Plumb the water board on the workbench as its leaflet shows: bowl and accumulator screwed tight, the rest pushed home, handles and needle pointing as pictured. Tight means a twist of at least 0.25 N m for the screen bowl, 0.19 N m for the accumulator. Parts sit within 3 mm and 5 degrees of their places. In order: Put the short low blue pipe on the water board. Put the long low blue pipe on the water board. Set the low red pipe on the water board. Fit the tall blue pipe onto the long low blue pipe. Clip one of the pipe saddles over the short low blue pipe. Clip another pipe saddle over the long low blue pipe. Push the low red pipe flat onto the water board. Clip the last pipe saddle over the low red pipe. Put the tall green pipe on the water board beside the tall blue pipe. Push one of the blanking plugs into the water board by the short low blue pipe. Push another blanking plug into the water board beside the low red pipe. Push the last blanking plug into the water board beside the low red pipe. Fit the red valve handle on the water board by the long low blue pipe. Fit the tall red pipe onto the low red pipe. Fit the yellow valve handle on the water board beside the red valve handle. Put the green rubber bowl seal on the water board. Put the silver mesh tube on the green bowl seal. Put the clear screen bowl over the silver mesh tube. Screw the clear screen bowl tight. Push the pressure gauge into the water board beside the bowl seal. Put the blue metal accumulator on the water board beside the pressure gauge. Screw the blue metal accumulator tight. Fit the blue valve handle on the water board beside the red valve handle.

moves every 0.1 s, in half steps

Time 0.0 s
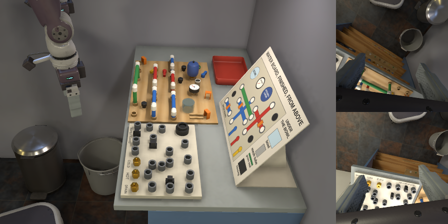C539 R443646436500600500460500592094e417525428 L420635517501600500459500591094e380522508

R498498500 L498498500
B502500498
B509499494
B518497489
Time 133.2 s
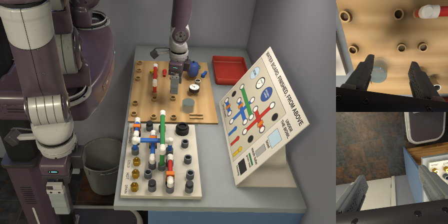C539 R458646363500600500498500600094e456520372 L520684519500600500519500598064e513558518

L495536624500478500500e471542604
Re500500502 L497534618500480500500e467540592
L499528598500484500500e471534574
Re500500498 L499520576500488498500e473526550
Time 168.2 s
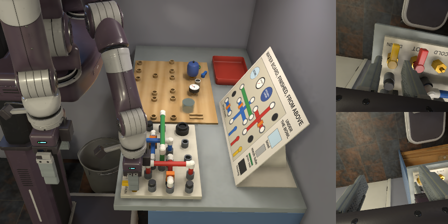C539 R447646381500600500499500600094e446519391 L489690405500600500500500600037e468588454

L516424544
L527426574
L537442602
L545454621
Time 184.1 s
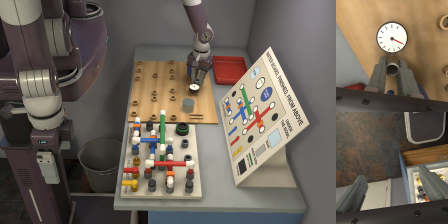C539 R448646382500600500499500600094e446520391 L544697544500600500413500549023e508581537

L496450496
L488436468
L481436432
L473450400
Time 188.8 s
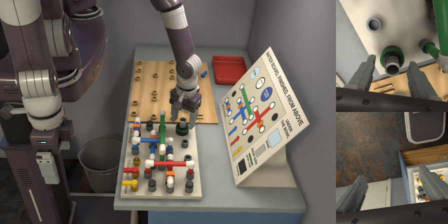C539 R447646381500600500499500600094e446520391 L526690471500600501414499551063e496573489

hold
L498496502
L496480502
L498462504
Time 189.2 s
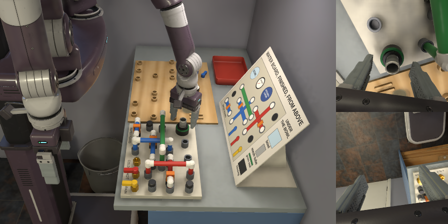C539 R448646381500600500499500600094e446520391 L526688471500600501414500551068e496572489

L502448518
L506448540
L511474570500498500500
L517506596
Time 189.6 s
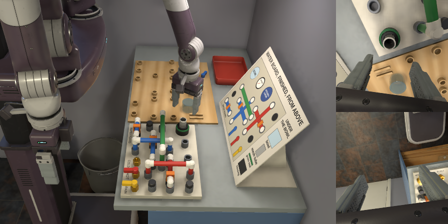C539 R447646381500600500499500600094e446520391 L528680481500600500414500551068e496563495

L519524608500498500500
L517526606500498500500
L515522588500498500500
L511516568
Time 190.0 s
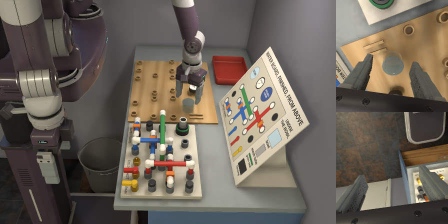C539 R448646382500600500499500600094e446520391 L532685502500600499413500550068e501566508

L506510544
L502506524
L500502510
hold
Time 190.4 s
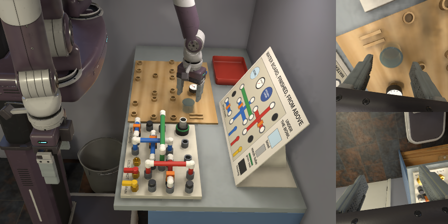C539 R447646381500600500499500600094e446520391 L533687506500600500413500550068e502567512

hold
L498508500
L498518500
L500530500
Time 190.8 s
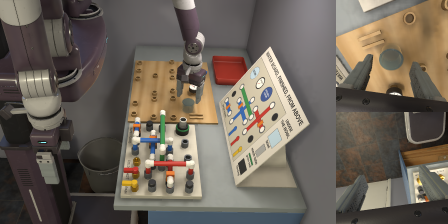C539 R447646381500600500499500600094e446520391 L533689506500600500413500550068e503569512

L500540502
L498538502
L498528502
L500518500
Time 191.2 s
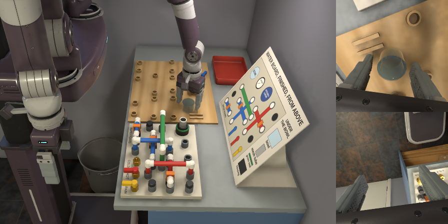C539 R448646381500600500499500600094e446520391 L533697506500600500413500550068e504576511

L498512502
L498506502
L498502502
hold
hold
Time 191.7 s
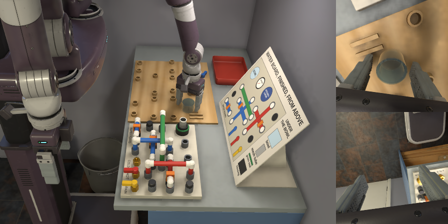C539 R448646381500600500499500600094e446520391 L533698506500600500413500550068e505578511

L498500502500500500460
L498500502500500500460
L500498502500500500460
L498498502500500500490
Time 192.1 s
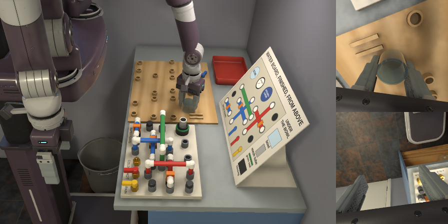C539 R448646381500600500499500600094e446520391 L533699506500600500413500550047e505578511

L498486502500498500490
L498466500500498500490
L496448490500488500500
L492438470500470500500
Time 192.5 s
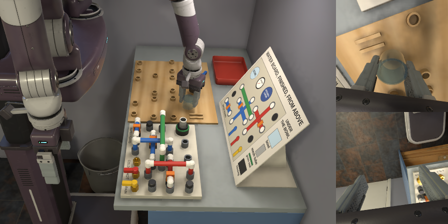C539 R448646381500600500499500600094e446520391 L533694505500600500412500548047e503572511

L489438450500450500500
L485444434500432500500
L483452426500424500500
L483458424500422500500
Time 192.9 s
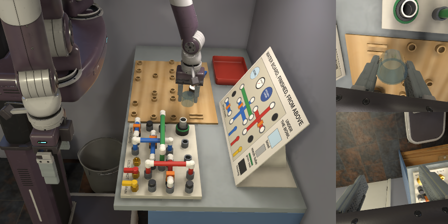C539 R447646381500600500499500600094e446520391 L531682494501600501400501510047e498563503

L481472426500422500500
L483494428498424500500
L485510436498432500500
L489514448498446500500
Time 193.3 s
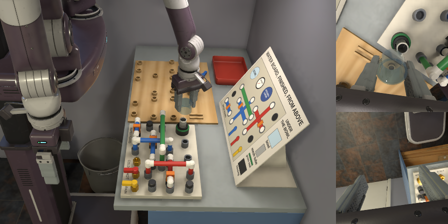C539 R447646381500600500499500600094e446520391 L527678476500600501413500451047e495562493

L492512464498462500500
L494508482500478500500
L496502492
hold
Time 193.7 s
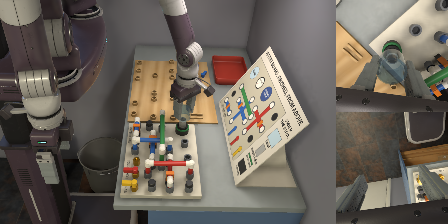C539 R448646381500600500499500600094e446520391 L526680471500600501424500435047e494564490

hold
hold
L498502502500498500500
L498506504
L498508504
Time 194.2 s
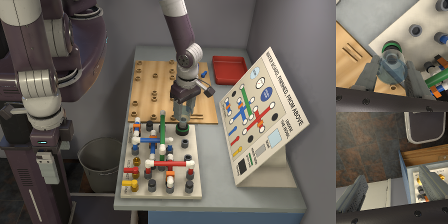C539 R447646381500600500499500600094e446520391 L526681471500600501425500434047e495565490

L498510504
L498510502
L498510502
L498510502
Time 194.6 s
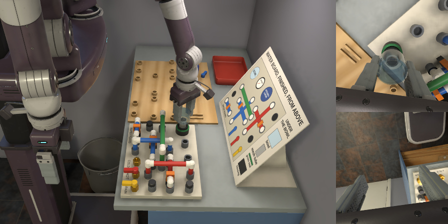C539 R447646381500600500499500600094e446520391 L526683471499600501424500434047e495567489

L498510502
L500510502
L500510502
L498510502
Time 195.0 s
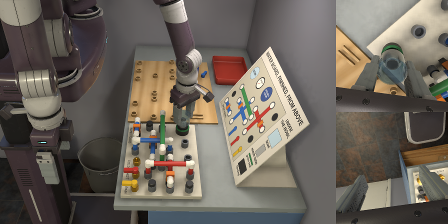C539 R447646381500600500499500600094e446520391 L526686471499600501424500434047e496569489

L498510502
L498510502
L498510502
L498510502
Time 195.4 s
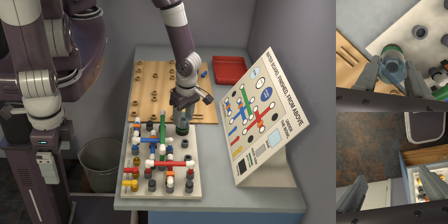C539 R447646381500600500499500600094e446520391 L526689471500600501424500434047e496571489

L498506502
hold
hold
L498502502498530500500
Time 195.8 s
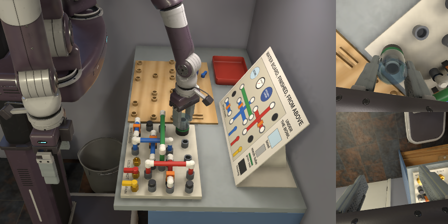C539 R447646381500600500499500600094e446520391 L526689471500600500423500436047e496572489

L498502502498560500500
L498502502500588500500
L498502502500606500500
L498502500498614502500
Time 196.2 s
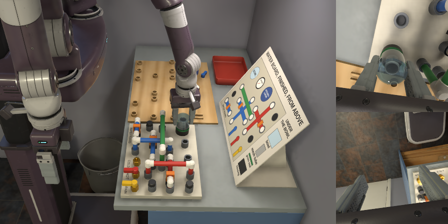C539 R448646381500600500499500600094e446520391 L526689471500600500400500499047e496572489

L498502500500616502500
L496502502500616502500
L496502502500618502500
L496502502500618502500
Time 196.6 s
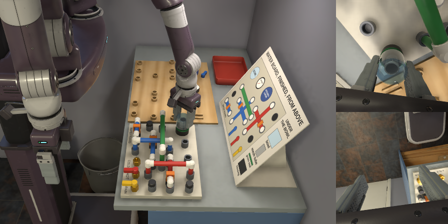C539 R448646381500600500499500600094e446520391 L526689471501600500426500567047e497572489

L494502502500618502500e498504502
L494502502500616502500
L494502502500616502500
L494502504500618502500
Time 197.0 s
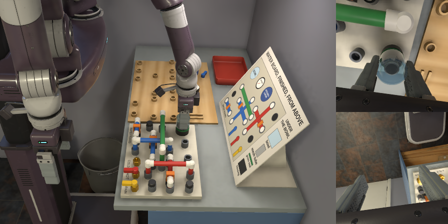C539 R448646381500600500499500600094e446520392 L526689471501600500513500599047e496572489

L494502504500618502500
L494502504500616500500
L494502504500616500500
L494500506500618502500
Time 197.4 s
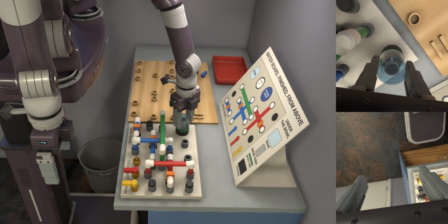C539 R448646381500600500499500600094e446520392 L526690471501600500583500555047e497572489

L494500506500618502500
L496500506500616502500
L496500506500618502500
L496500506500618502500
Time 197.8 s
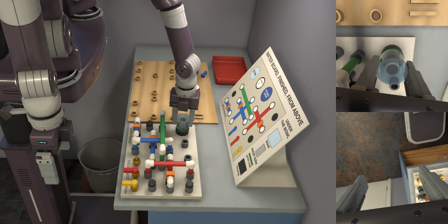C539 R447646381500600500499500600094e446520392 L526690471501600499596499473047e497572489

L496500506500616502500e496506502
L498500506500618502500
L498500506500618502500
L498500506502616500500
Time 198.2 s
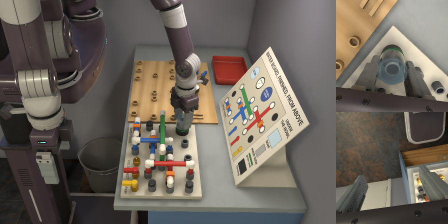C539 R447646381500600500499500600094e446520393 L526690471500600499542499409047e496572489

L500500506502614500500
L500500504500598500500
L500500504500578500500
L500500504502544500500
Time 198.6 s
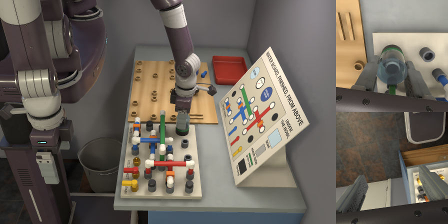C539 R447646381500600500499500600094e446520393 L526690471500600499479499402047e496572489

L500500504502516500500
hold
hold
L500500504502472500514
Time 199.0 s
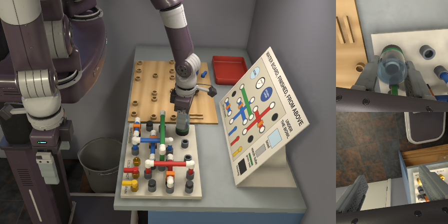C539 R447646381500600500499500600094e446520393 L526690471500600500476500403047e496572489

L500500504502440500512
L500500504502412500500
L500500504502392500500
L500500504502384500500
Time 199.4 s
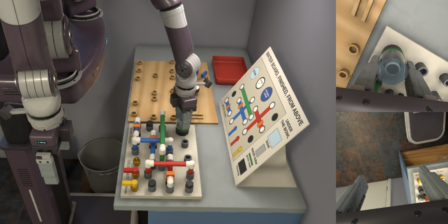C539 R447646381500600500499500600094e446520393 L526690471500600499544499410059e496572489

L500502504502382500500
L500500502502382500500
L498498502502384500500
L498498502500386498500
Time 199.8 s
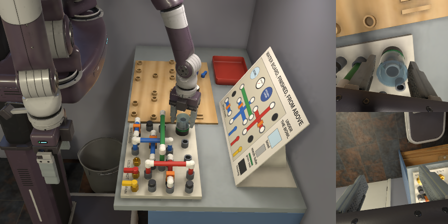C539 R448646381500600500499500600094e446520393 L526690471500600500597500476059e497572489

L498498502500384498500
L498498502500384500500
L498498502500384500500
L498498502502384500500
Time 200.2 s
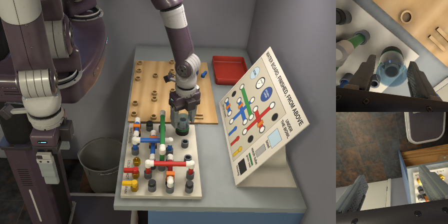C539 R447646381500600500499500600094e446520393 L526690471500600500582500558059e497572489

L498498502502384500500
L498500502500384500500
L498500502500384498500
L498498502500384498500
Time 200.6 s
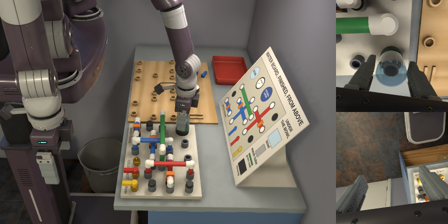C539 R447646381500600500499500600094e446520393 L526690471500600500510499600059e497572489

L498498502500384498500
L498498502500384500500
L498498502500384500500
L500498502500386498500
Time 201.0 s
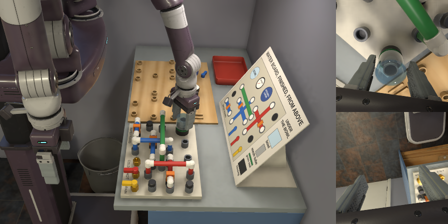C539 R447646381500600500499500600094e446520393 L526690471500600500431500572059e497572489

L500500502500386498500
L498500502500384500500
L498498502500384500500
Re500500498 L498498502500384498500e494504502
